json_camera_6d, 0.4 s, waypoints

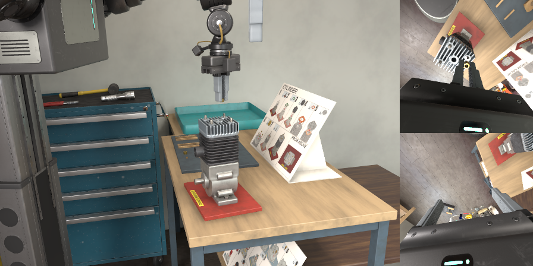R 99 -179 656, 4 96 29, 12 -29 95, 110. L 64 -106 1070, 3 96 28, 78 -20 60, 12. Base. Camera 518, -4 -96 -29
{"right": {"position": [0.099, -0.179, 0.656], "rotation": [-0.992, 0.001, 0.122, 0.117, -0.289, 0.950], "gripper": 0.110}, "left": {"position": [0.064, -0.106, 1.070], "rotation": [-0.629, -0.199, 0.752, 0.777, -0.202, 0.596], "gripper": 0.012}, "base": [0.000, 0.000, 0.000]}

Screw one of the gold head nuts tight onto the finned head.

{"right": {"position": [0.099, -0.179, 0.655], "rotation": [-0.992, 0.002, 0.123, 0.117, -0.290, 0.950], "gripper": 0.110}, "left": {"position": [0.087, -0.068, 1.024], "rotation": [-0.750, -0.159, 0.642, 0.660, -0.233, 0.714], "gripper": 0.010}, "base": [0.000, 0.000, 0.000]}
